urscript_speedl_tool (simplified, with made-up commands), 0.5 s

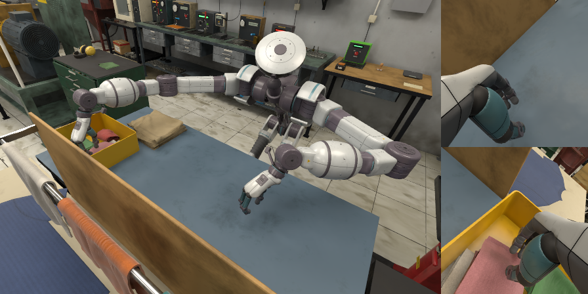R -611 747 913, 10 97 20, -43 22 -88, 25, tips 21 35 153, 30 81 154, 6 81 154. L 168 747 598, 0 100 1, 84 -1 55, 39, tips 22 -28 153, 30 -88 155, 5 -88 155. Base. Camera 825, 3 61 79, 100 -5 0

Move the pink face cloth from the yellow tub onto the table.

right: speedl(in_tool([0.000, 0.025, 0.059, 0.01, -0.02, -0.02]), a=5)
right: rq_move(227)
right: set_thumb([0.000, 0.009, -0.002])
right: set_index([0.000, -0.010, -0.002])
right: set_middle([0.000, -0.010, 0.000])
left: speedl(in_tool([0.000, 0.000, 0.000, 0.00, 0.00, 0.00]), a=5)
left: rq_move(171)
left: set_thumb([0.000, 0.000, 0.000])
left: set_index([0.000, 0.000, 0.000])
left: set_middle([0.000, 0.000, 0.000])
set_base([0.000, 0.000, 0.000])
